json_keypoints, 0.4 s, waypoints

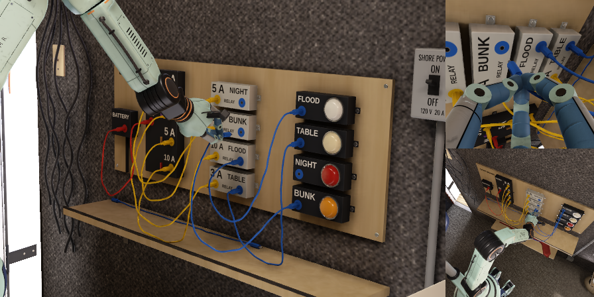R 599 43 305, 83 36 -43, -52 19 -83, 0, tips 0 -3 147, 6 4 148, -5 5 148. Base. Camera -320 -1475 583, 52 84 -18, 85 -52 2
{"arm": {"points": [500.1, -0.1, 357.3, 604.4, 41.3, 313.7, 594.0, 45.1, 297.1], "thumb": [0.0, -2.7, 146.6], "index": [5.6, 4.2, 148.2], "middle": [-4.6, 5.1, 148.2]}, "base": [0.0, 0.0, 0.000]}

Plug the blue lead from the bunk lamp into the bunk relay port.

{"arm": {"points": [517.2, 12.8, 355.0, 643.3, 35.9, 345.7, 599.9, 58.1, 267.6], "thumb": [0.0, 37.8, 107.9], "index": [-40.3, -23.4, 84.6], "middle": [40.4, -23.2, 84.8]}, "base": [0.1, 0.0, 0.000]}
